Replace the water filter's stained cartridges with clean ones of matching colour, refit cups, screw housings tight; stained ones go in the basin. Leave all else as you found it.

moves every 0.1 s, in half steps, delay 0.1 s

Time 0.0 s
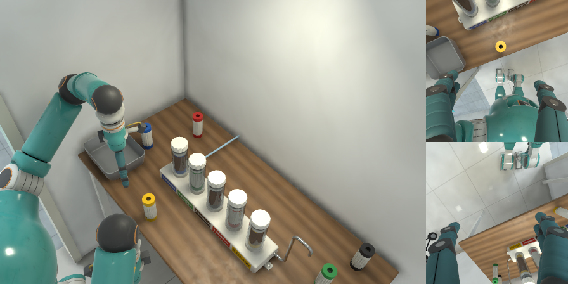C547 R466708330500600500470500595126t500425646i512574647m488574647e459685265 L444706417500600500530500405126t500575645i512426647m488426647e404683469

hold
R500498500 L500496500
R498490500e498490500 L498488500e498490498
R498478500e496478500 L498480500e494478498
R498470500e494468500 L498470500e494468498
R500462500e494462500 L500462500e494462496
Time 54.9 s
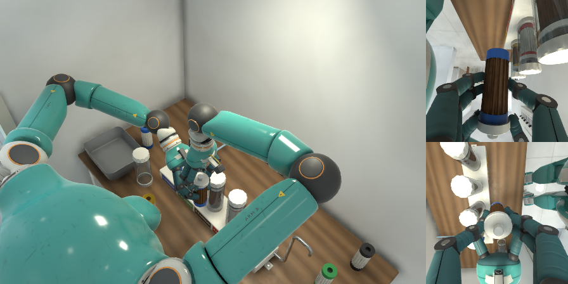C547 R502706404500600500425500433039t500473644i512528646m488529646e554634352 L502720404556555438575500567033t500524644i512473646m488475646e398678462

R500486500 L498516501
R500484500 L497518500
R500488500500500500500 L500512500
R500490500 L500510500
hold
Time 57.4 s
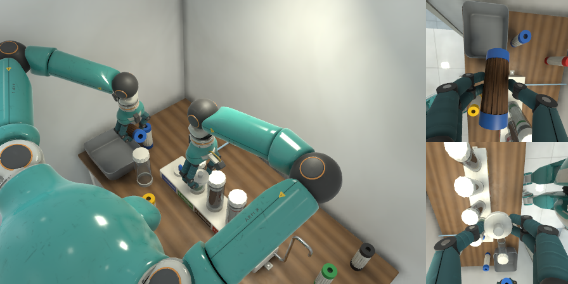C547 R502703404500600500425500433039t500473644i512528646m488528646e554633351 L444720463494597522576490564033t500524644i512473646m488475646e375647455

L441544558539500529500
L444556556539500529500
L448568551528500521500e516532511
L455578546518500514500
L463580537510500507500
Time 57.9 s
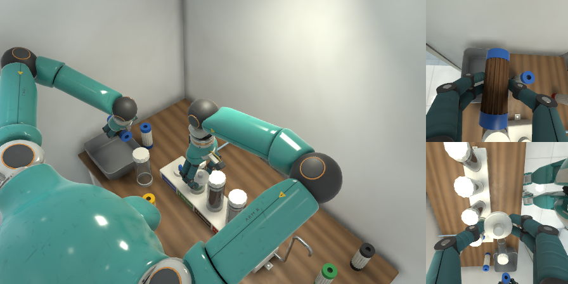C547 R502703404500600500425500433039t500473644i512528646m488528646e554633351 L428735479473582550578489561033t500524644i512473646m488475646e377654458

L471574529
L480558517
L489536508
L497516502
hold
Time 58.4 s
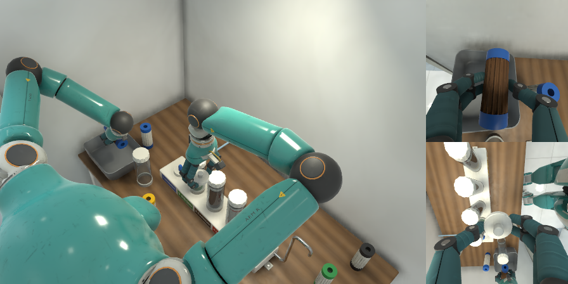C547 R502703404500600500425500433039t500473644i512528646m488528646e554633351 L422750484471580552578488561033t500524644i512473646m488475646e376662459

hold
hold
L501510504
L500522510498498501500
L501546512
L503564510500498500500e526534508
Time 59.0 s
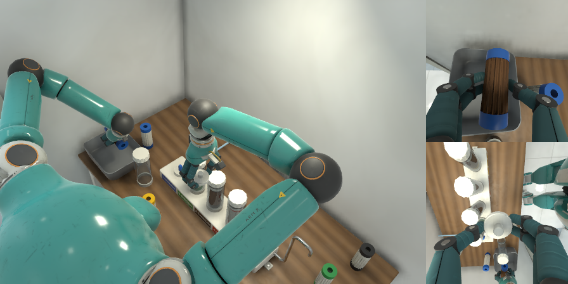C547 R502703404500600500425500433039t500473644i512528646m488528646e554633351 L422753485470580552578489562033t500524644i512473646m488475646e377664459

L499574506500496500500e529540506
L501570502e525542504
L500552500500498500500e517532503
L499534498
L501514502
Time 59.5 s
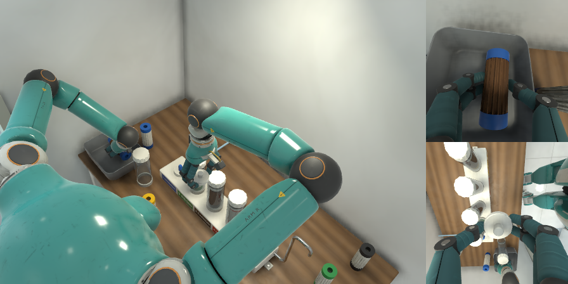C547 R502703404500600500425500433039t500473644i512528646m488528646e554633351 L422771487469580551576490564033t500524644i512473646m488475646e384674461

hold
R500500500t500541478m500463484
hold
L500500500
L500504500
L500508500
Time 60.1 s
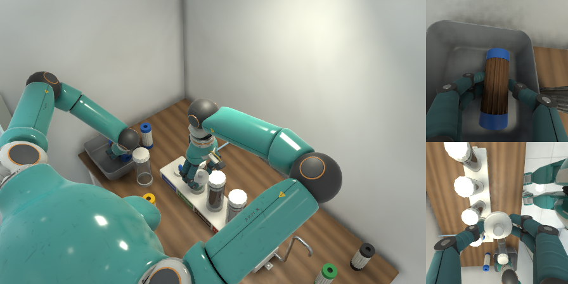C547 R502703404500600500425500433039t500472644i512528646m488528646e554633351 L422773487469580551576489564033t500524644i512473646m488475646e385676461

L500510500
L500510500
L500510500
L500510500
L500500500
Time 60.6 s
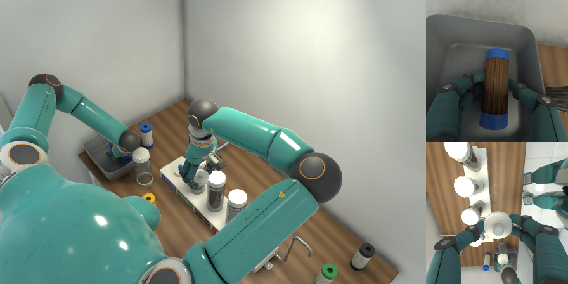C547 R502703404500600500425500433039t500472644i512528646m488528646e554633351 L422775487469580551576489564033t500524644i512473646m488475646e385677461

hold
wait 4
Lt500462480i500535485m500533486
Lt500480493i500518495m500517495
L500500500500498500500t500501500i500500501m500500501
Lt500501500i500498500m500498500
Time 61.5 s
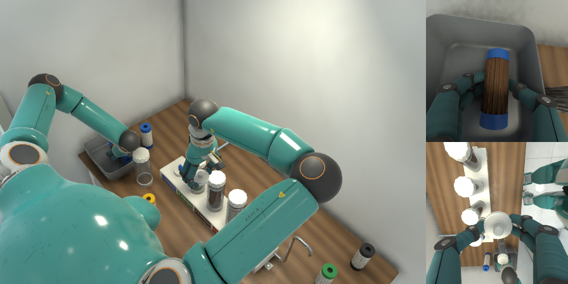C547 R502703404500600500425500433039t500472644i512528646m488528646e554633351 L422775487469580551576489564033t500524644i512473646m488475646e385677461

Lt500502500i500497500m500497500
L499500498500498500500t500502500i500496500m500496500
L499498498t500507500i500493500m500492500
L502488499t500509500i500495500m500490500
L502472499
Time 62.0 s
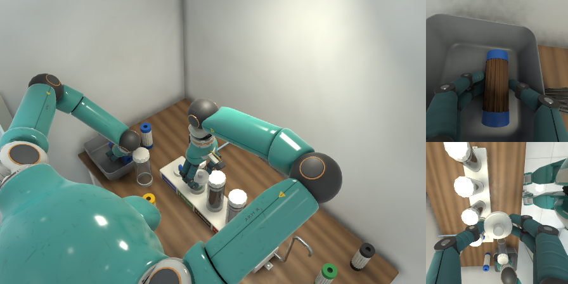C547 R502703404500600500425500433039t500472644i512528646m488528646e554633351 L422775487468580550575490565042t500529645i512469647m488471646e386677461

L500446500t500504501m500497501
L500424500499500498500t500501501
L501410502491500494500
L506410505483500490500m500501500
L518426514478500487500
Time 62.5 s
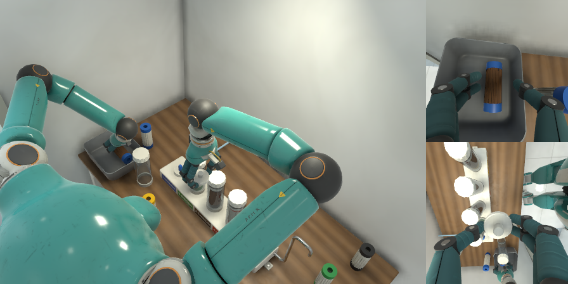C547 R502703404500600500425500433039t500472644i512528646m488528646e554633351 L423759487470582548575490565054t500536646i512466647m488464647e379667460

L532446523473500483500
L552456536465500479500e506474498
L567462547459502475500e526486505
L574464550461502474500
L567470543464502475500
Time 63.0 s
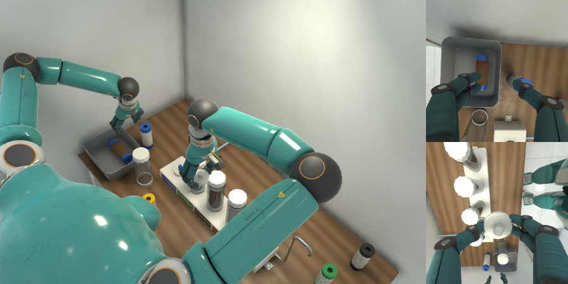C547 R502703404500600500425500433039t500472644i512528646m488528646e554633351 L434743494486597522574496567054t500536646i512465647m488465647e377658458

L548478532473502480500
L527488520484500489500
L513494508492500496500
L504498502
hold
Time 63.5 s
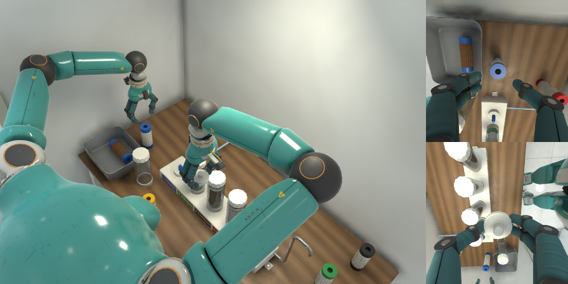C547 R502703404500600500425500433039t500472644i512528646m488528646e554633351 L446738501500600500574500567054t500536646i512465647m488465647e386661461

hold
hold
hold
L500510500t500501500i500498500m500498500
L501522502
L502540503
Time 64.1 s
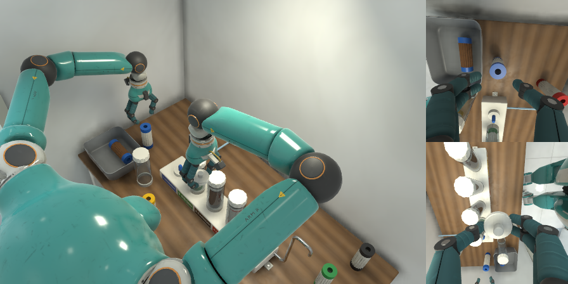C547 R502703404500600500425500433039t500472644i512528646m488528646e554633351 L446740501500600500574500567055t500536646i512465647m488464647e386661461

L502554506502500499500t500501500
L502556506
L502546503
L501534502
L500522500
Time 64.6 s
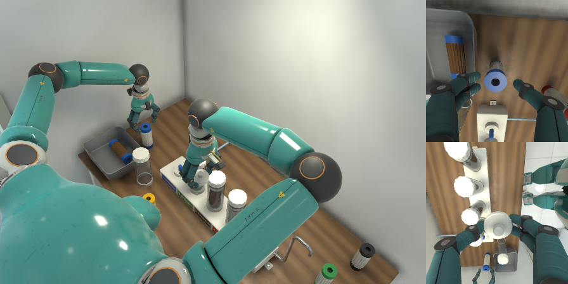C547 R502703404500600500425500433039t500472644i512528646m488528646e554633351 L447753502500600500574500567056t500537646i512464647m488463647e388668461

L500510500
L500504500
hold
hold
Rt500541479i500464484 Lt500496500i500504500m500504500
Lt500488500i500512500m500512500
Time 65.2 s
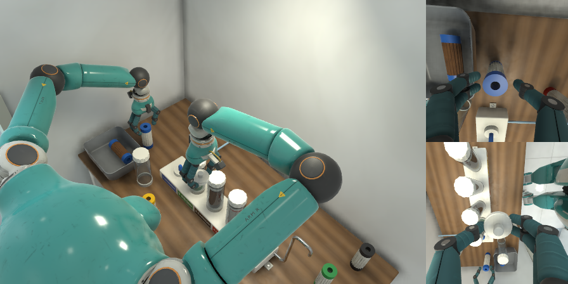C547 R502703404500600500425500433039t500472644i512528646m488528646e554633351 L447755502501600500574500567056t500537646i512464647m488463647e389670461

Lt500488500i500512500m500512500
Lt500489500i500512500m500512500
Lt500488497i500509498m500509498
Lt500473489i500520493m500521493
L500498500t500461478i500530487m500531487
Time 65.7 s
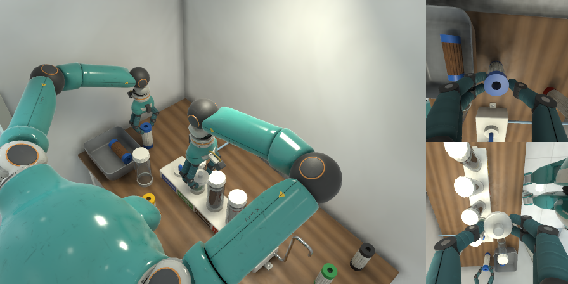C547 R502703404500600500425500433039t500472645i512528646m488528646e554633351 L447755502501600500574499567034t500526646i512475647m488474647e389670461

L500486500t500465482i500526489m500528489
L500470500t500466483i500527489
L500448500t500468485i500527490
L502432496
L506430488t500469485i500526490
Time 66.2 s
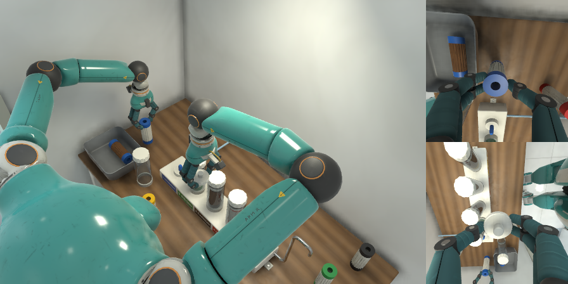C547 R502703404500600500425500433039t500472645i512528646m488528646e554633351 L447747502501600500574499567032t500524645i512476646m488474647e388667461

L511442477
L520458463500500503500
L528472447e503474498
L536482428498500501500
L543486416
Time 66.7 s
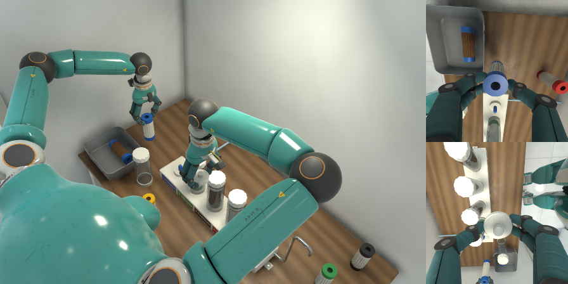C547 R502703404500600500425500433039t500472645i512528646m488528646e554633351 L452734492500600501574500567032t500524645i512476646m488474647e386659460

L548488410498500501500
L548488410
L548488410497500502500
L549488412
L545488417e540488500
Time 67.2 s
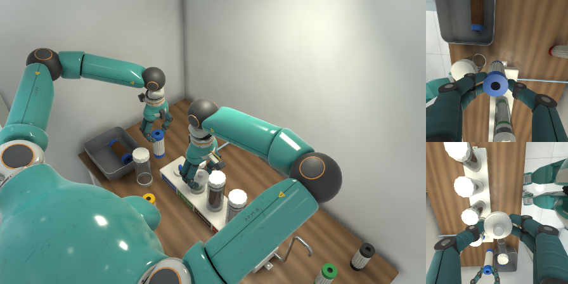C547 R502703404500600500425500433039t500472645i512528646m488528646e554633351 L465731467498600499574502567032t500524645i512476646m488474647e392656461

L538490427e539488499
L527492445e532492499
L517496465
L508500484
Lt500469486m500527489
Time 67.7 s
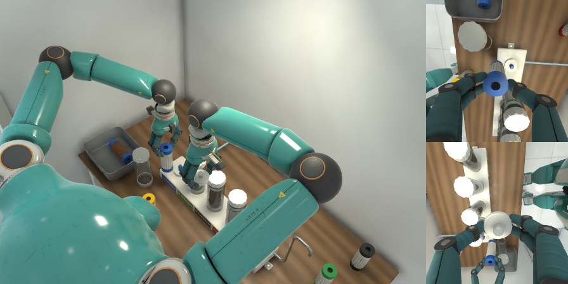C547 R502703404500600500425500433039t500472645i512528646m488528646e554633352 L473729452498600499574502567032t500524645i512476646m488474647e401653461

L500500500498500501500
hold
hold
L510500510
L521504519500500497500t500470486
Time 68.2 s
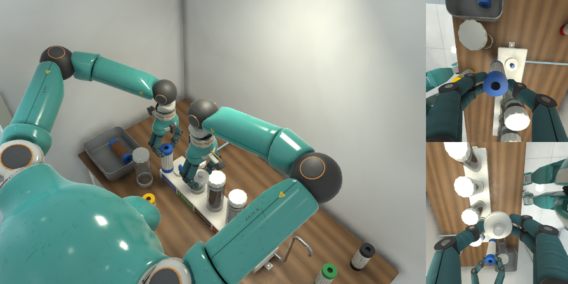C547 R502703404500600500425500433039t500472645i512528646m488528646e554633351 L473729452497600498574503567032t500524645i512476646m488474647e401654461

L536508528
L543512535
L537518530502500499500
L521522519
L510522510
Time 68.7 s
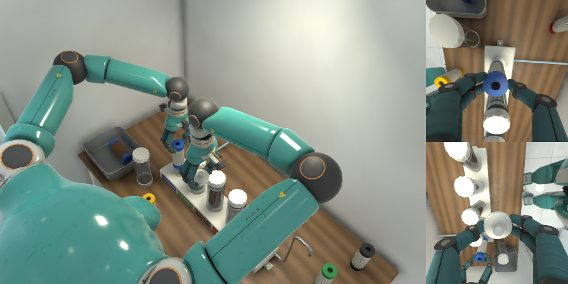C547 R502703404500600500425500433039t500472645i512528646m488528646e554633352 L482732459499600498574502567032t500524645i512476646m488475647e409657460

L504518505
L501516502
L500514500
hold
hold
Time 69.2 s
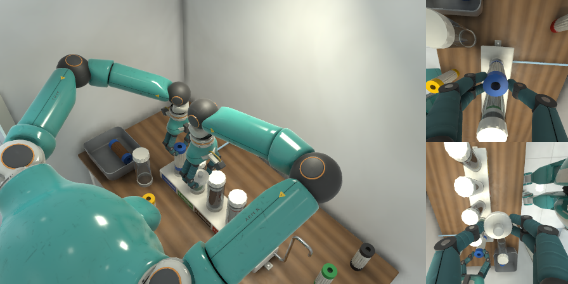C547 R502703404500600500425500433039t500472645i512528646m488528646e554633351 L483737460499600499574502567032t500524645i512476646m488475647e411660461

hold
L500506500
L500514500
L500518500
L500516500
L500514500
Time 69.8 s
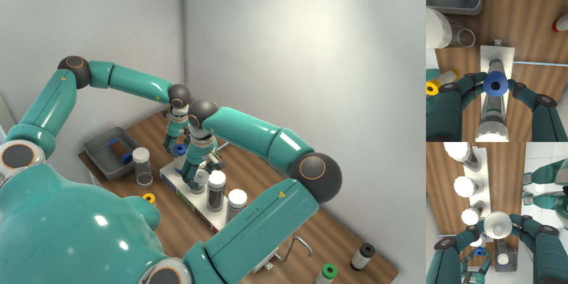C547 R502703404500600500425500433039t500472645i512528646m488528646e554633351 L483740460499600499574502567032t500524645i512476646m488475647e411661461

L500510500
hold
hold
hold
hold
L500500500
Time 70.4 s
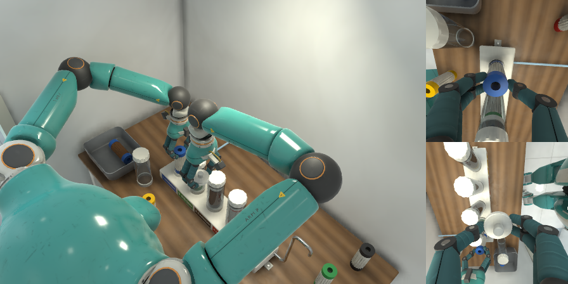C547 R502703404500600500425500433039t500472645i512528646m488528646e554633351 L483741460499600499574501567032t500524645i512476646m488475646e411662461

hold
hold
hold
L500500500
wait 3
L500502500t500477491i500519493m500520493
L500504500t500493499i500506499m500506499
L502504499500498500500t500501500i500499500m500499500
Lt500502500i500498500m500498500
L500504500500498500500t500503500i500497500m500497500
R500500503 L500500500t500504500i500496500m500496500
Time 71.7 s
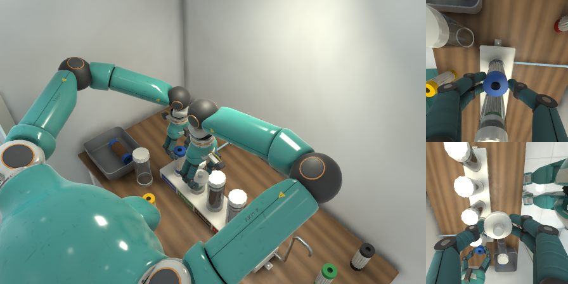C547 R502703404500600500425500433039t500472645i512528646m488528646e554633351 L483741460499600499574501568036t500526645i512473647m488472647e411662461

R494502509 L500486500t500514500i500486500m500488500
R485508521t500541480m500463483 L497472502t500518500i500483500m500485500
R472516543 L486458508i500486500m500487500
R462524563 L473450517t500508500
R453528575 L457452527
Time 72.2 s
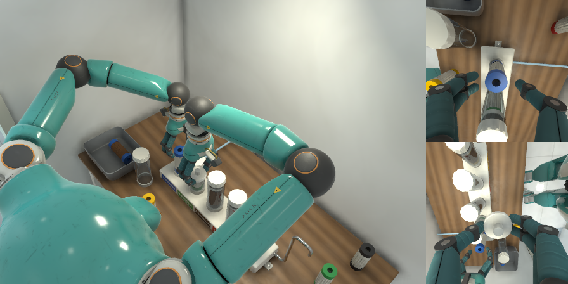C547 R499705409500600500425500433039t500472645i512528646m488528646e551634357 L482736461499600499573501568067t500543645i512458647m488459647e409660461

R449530580 L441458534
R449532582 L429460542
R449532582 L421460548500500500500
R449530582 L418460548
R449530580 L418460548500502500500
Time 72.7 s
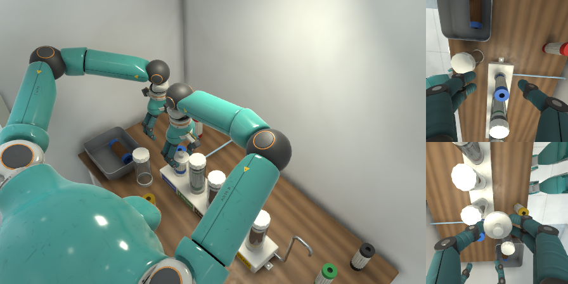C547 R486713431500600500425500433039t500472645i512528646m488528646e534642376 L465724471500600499573501568073t500545645i512456647m488456647e392653460

R452530576 L418460548
R458526568 L421462548
R470518550 L426464545500500500500e449482481
R483510530 L434468539e456482481
R492504513 L453474530
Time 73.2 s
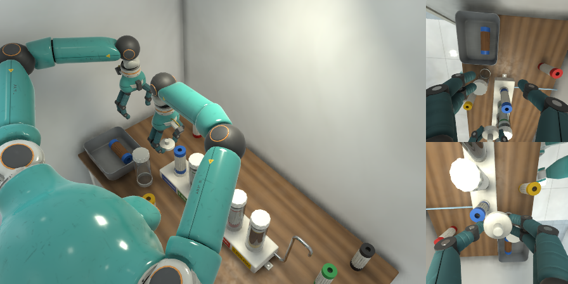C547 R474720450500600500425500433039t500472645i512528646m488528646e513652388 L443713484500600499574500567073t500545645i512456647m488456647e374649456

L471484519
L486494508
hold
L500500500502500499500
hold
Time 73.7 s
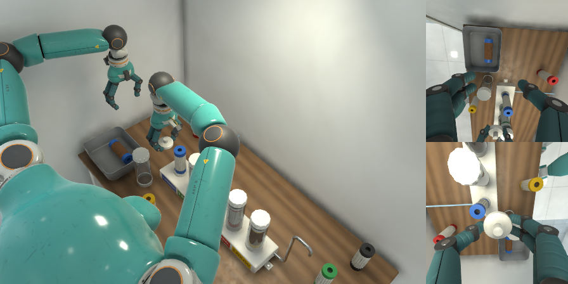C547 R473721452500600500426500433039t500472645i512528646m488528646e511653388 L436709489500600500574500567073t500545645i512456647m488456647e370647454

hold
R506506505503500498500
R513516510505500494500
R524528519512500486500
R532540526517500480500
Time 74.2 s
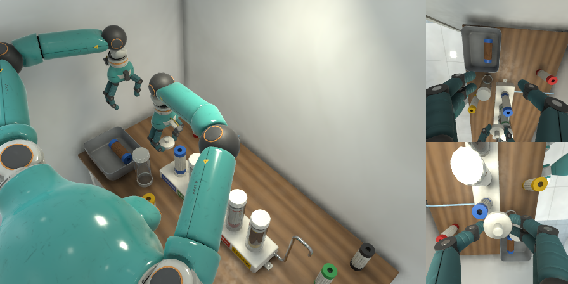C547 R475722453503600502426504433039t500472645i512528646m488528646e511653388 L436709489501600500574499567073t500545645i512456647m488456647e369647453

R531546525519500479500
R524548519519500481500
R514540512513500488500
R504530505
R501520502
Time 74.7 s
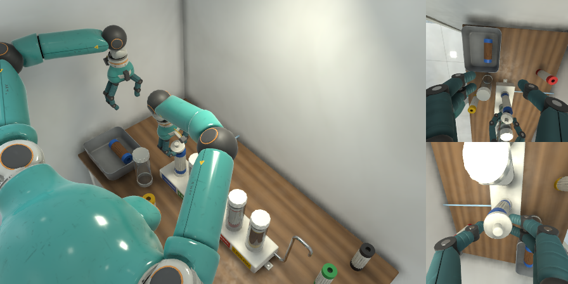C547 R482734459519597517428526436039t500472645i512528646m488528646e510656389 L436709489500600500574499567073t500545645i512456647m488456647e369647453

R503514500
R504506502
R505502504
R508500507498500501500
R508502507495500504500
